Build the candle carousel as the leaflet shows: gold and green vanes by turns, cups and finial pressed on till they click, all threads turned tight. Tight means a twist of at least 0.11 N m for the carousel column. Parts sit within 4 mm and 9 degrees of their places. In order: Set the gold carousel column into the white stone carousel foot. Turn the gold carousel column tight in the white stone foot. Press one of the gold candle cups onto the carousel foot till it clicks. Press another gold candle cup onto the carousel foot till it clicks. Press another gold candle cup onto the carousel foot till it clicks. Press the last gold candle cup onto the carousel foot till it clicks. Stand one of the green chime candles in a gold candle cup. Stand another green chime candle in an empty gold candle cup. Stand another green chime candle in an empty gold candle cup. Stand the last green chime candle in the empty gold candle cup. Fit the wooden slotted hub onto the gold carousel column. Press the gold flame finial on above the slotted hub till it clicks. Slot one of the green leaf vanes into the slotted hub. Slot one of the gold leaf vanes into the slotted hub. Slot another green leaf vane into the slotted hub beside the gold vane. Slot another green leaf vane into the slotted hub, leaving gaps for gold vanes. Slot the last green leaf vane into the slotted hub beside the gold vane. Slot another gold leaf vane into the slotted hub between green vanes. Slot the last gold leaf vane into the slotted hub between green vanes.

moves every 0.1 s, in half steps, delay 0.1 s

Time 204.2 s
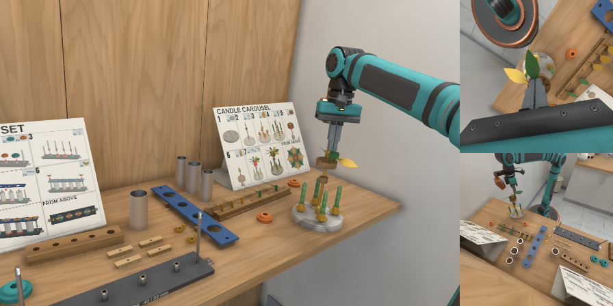C519 R576570484500600493400500503001

R500510498500500502500
R500510498
R502512498
R502512498
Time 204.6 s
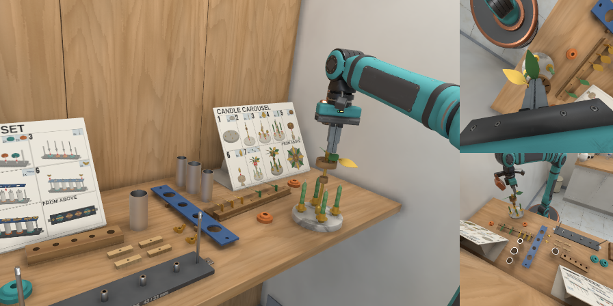C519 R576572484499600493400499503001

R502512498
R500512498
R500510498
R500506498
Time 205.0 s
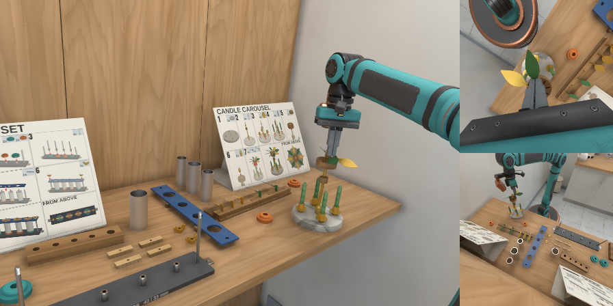C519 R576574484499600493400499503001

R502502500
hold
hold
hold
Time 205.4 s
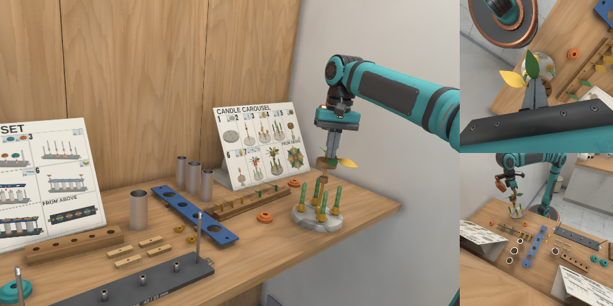C519 R576576484499600493400499503001

hold
hold
R502500498
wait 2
R502500498500500500510
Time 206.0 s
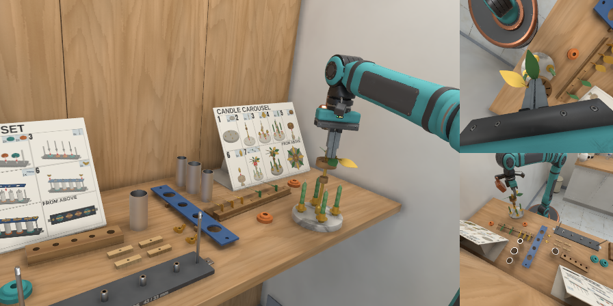C519 R576576484499600493400499503001

R502500498500500500506
hold
hold
R500498498
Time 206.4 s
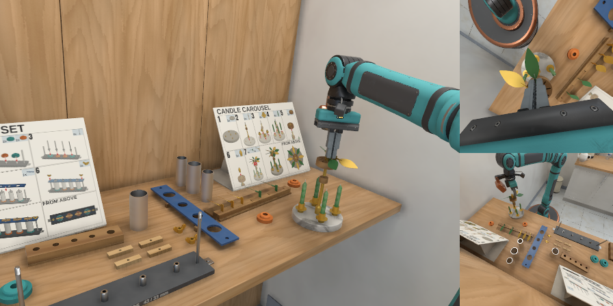C519 R576576484499600493400499503003

hold
hold
hold
hold
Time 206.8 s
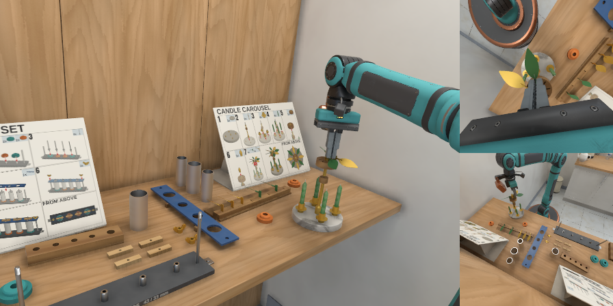C519 R576576484499600493400499503003

hold
R502480498
R498460500500498500504
R484436510502490500500
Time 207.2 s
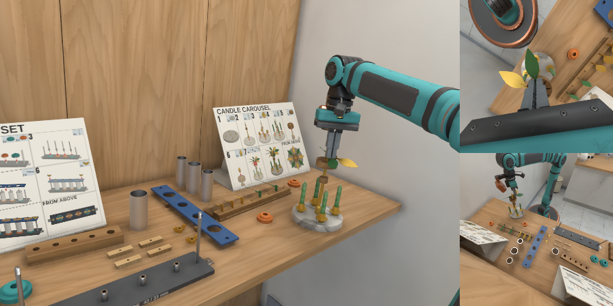C519 R576575484499600493400499503003

R465430523504482500504
R445466539508470500500
R429514547508462500503
R421558553510458501500
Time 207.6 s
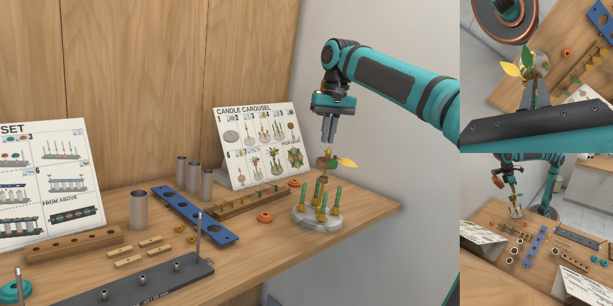C519 R571565488500600495400499494007

R419578554510456503500
R418584554509456504500
R420586553509456504503
R419586553509458505500
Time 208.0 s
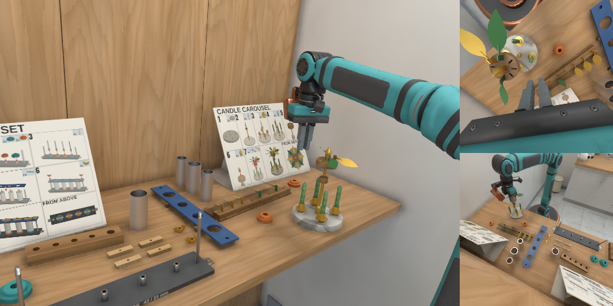C519 R557577498500600500405500468009

R418586553510458506500
R419588552510458507500
R423592550509460508503
R435602541508466506500
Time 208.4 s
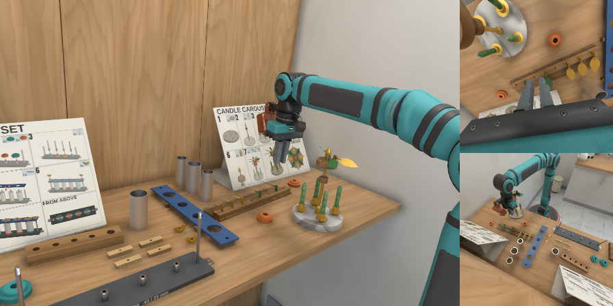C519 R543592507497600505416500445012

R452606531505474504500
R470594517503484503500
R488572508
R497540500
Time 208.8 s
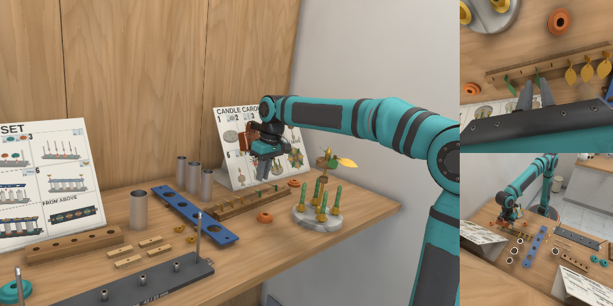C519 R533610514493600507427500431015

hold
hold
hold
hold
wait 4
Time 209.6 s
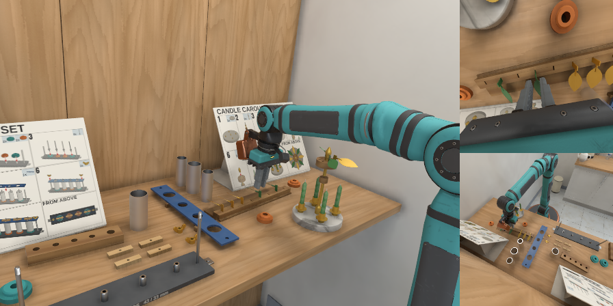C519 R532616514493599507428500431015

R500506497
R500514497
R500520497
R500518497
R500512497
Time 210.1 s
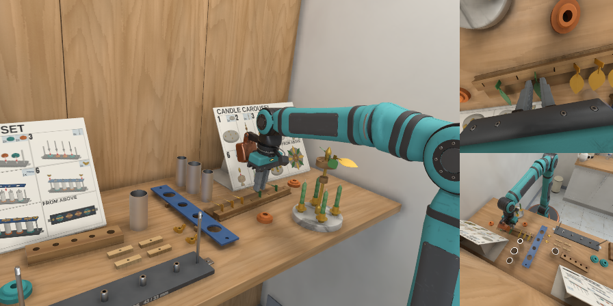C519 R532618514493599507428500431015

hold
hold
hold
R501496499500500500484
hold
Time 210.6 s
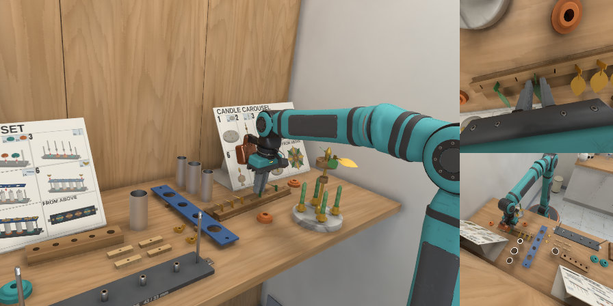C519 R532620514493599507428500431015

hold
hold
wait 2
R501480499
R501456499
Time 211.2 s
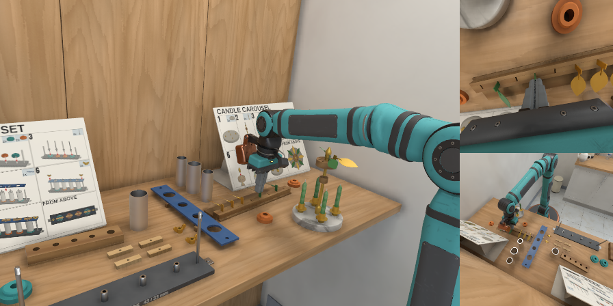C519 R532619514493599507428500431001

R501420499
R503392497500498500500
R511376491500492500500
R525374483501484501500
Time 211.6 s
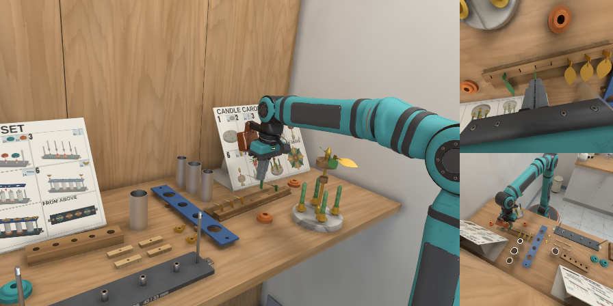C519 R532606514493599507428500430001

R547390470503474503500
R562408460503464503500
R572426455503458503500
R575436453502456503500
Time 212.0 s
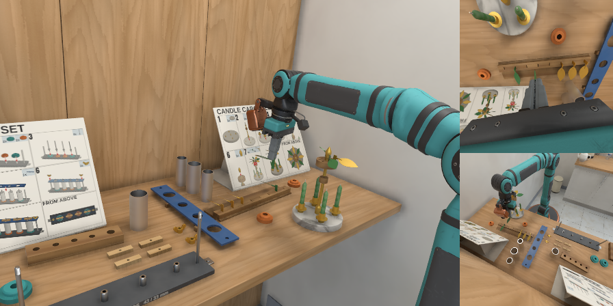C519 R540587509490599507441500419001

R575440451502454503500
R576440451502454503500
R576440451502454504500
R575442452502456504500
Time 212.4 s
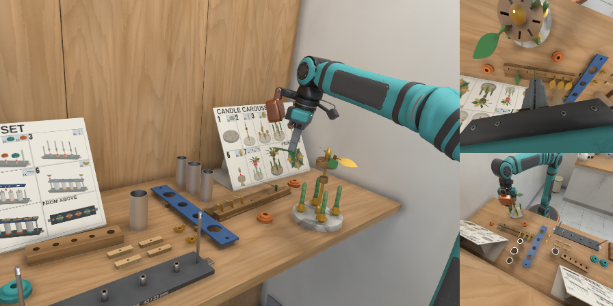C519 R553577501486599505465500406001

R575446452501456502500
R573452454500458502500
R557482465500468502500
R536510478500480502500
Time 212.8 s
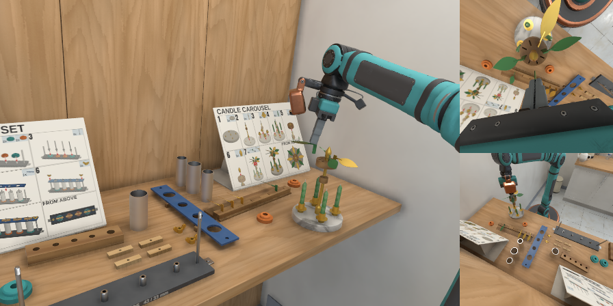C519 R566568493483599502491500400001

R515522489
hold
hold
hold
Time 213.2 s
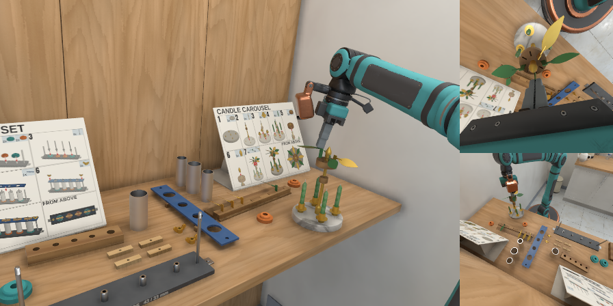C519 R569571491482598501497500400001

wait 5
R500500498
R500504498
R500508498
R502510498
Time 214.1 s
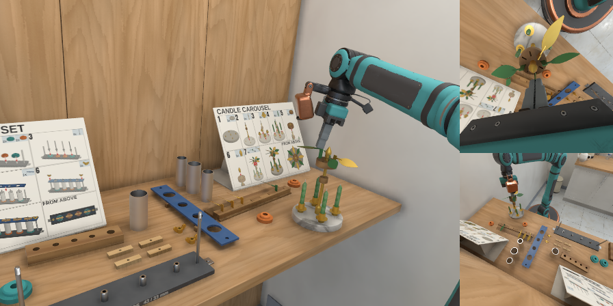C519 R569571492482598501497500400001

R502512498
R502512498
R502512498
R502512498
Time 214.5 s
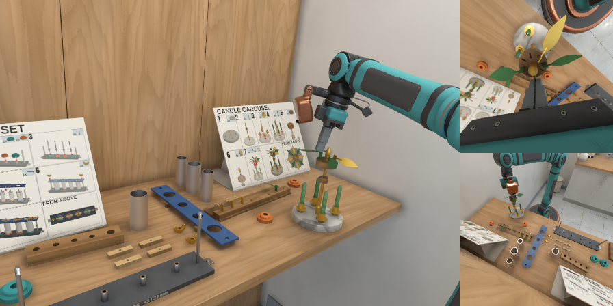C519 R569574492482598501497500400001

R502510498
R500506498
hold
hold
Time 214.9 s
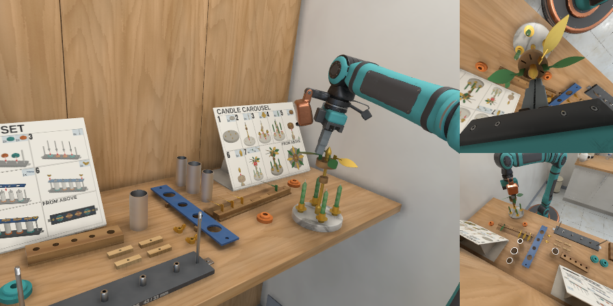C519 R569576492482598501497500400001

R502500498500498500510
R502500498500498500506
hold
hold
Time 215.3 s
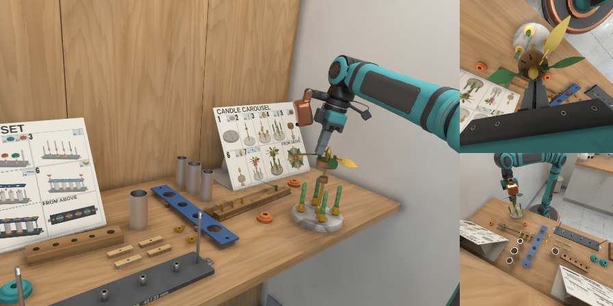C519 R569576492482598501498500400003

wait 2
R500480498
R500458498500502500500
R498424502500504500500
R494404510500508500505
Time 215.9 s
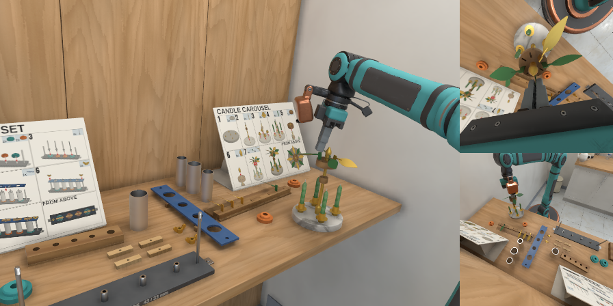C519 R569572492482598501497500400003

R483420531500518498500
R470458551500530498503
R461512567498540496500
R456548572500544496500
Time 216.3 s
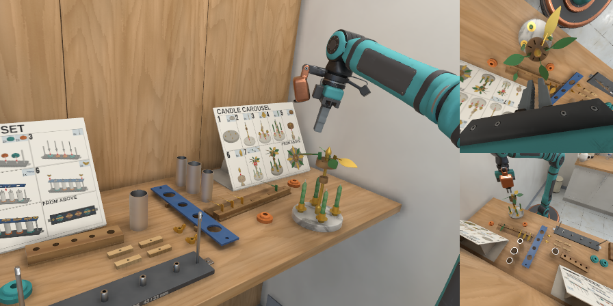C519 R566560498484599503485500401009

R458570571499544496500
R458578571499544496504
R458580569499544498500
R457582569499544498500
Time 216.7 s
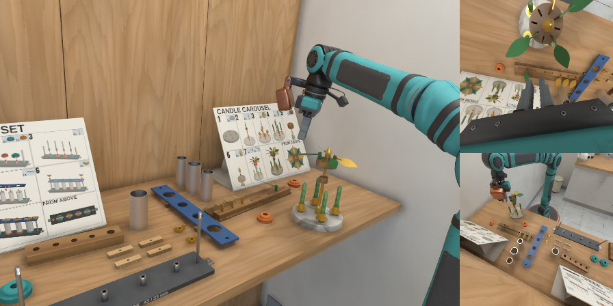C519 R558572511487599505459500409013

R459586567499542498500
R461590564498540497503
R466602557498534497500
R472610546499530498500
